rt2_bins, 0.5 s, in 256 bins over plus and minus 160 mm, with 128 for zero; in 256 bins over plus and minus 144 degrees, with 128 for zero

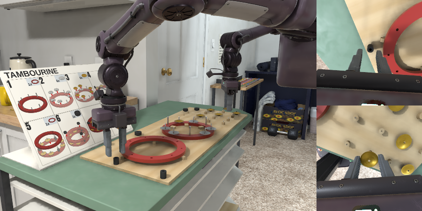R 364 -246 72, 1 1 -100, 50 -87 0, 39. L 491 355 52, 0 0 -100, -42 -91 0, 30. Base. Camera 24 887 334, 51 -83 -22, -85 -52 0

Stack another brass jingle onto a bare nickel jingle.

0 179 195 136 128 128 128 187 129 128 127 128 128 128 185 128 128 128
